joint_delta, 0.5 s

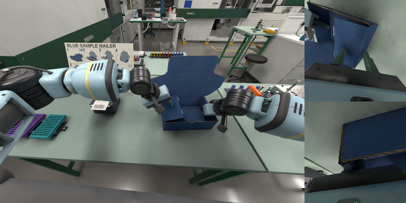R joints 104 55 -88 114 58 -71 57, 547 -249 23, 44 4 -90, -12 99 -1, 9. L joints 118 25 -94 103 79 -56 92, 519 -26 91, 25 -46 -85, -11 86 -50, 52. Torso joints 404. Base. Head 5 46. Camera 194 8 460, 69 6 -72, 9 -100 0

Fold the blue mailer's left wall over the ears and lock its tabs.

R489502495505471515514495 L518420492409572415455514 B500500500
